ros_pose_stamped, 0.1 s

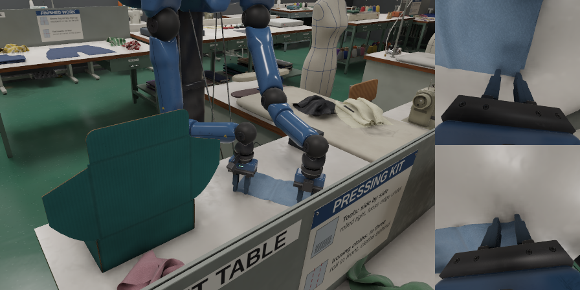R 411 -102 21, 2 -3 -100, -85 -53 0, 31. L 609 21 21, 2 -4 -100, 85 52 0, 30. Base. Camera 1158 -789 724, -70 54 -46, 60 80 3
right_pose: {position: {x: 0.4113, y: -0.1021, z: 0.0212}, orientation: {x: 0.874, y: -0.486, z: 0.015, w: 0.010}}
right_gripper: {position: 0.0308}
left_pose: {position: {x: 0.6087, y: 0.0210, z: 0.0211}, orientation: {x: 0.489, y: 0.872, z: -0.011, w: 0.016}}
left_gripper: {position: 0.0297}
base: {forward: 0.0000, left: 0.0000, turn_left: 0.000}

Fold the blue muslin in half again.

right_pose: {position: {x: 0.4103, y: -0.1018, z: 0.0143}, orientation: {x: 0.874, y: -0.486, z: 0.015, w: 0.009}}
left_pose: {position: {x: 0.6087, y: 0.0211, z: 0.0148}, orientation: {x: 0.489, y: 0.872, z: -0.011, w: 0.017}}
base: {forward: 0.0000, left: -0.0001, turn_left: 0.000}
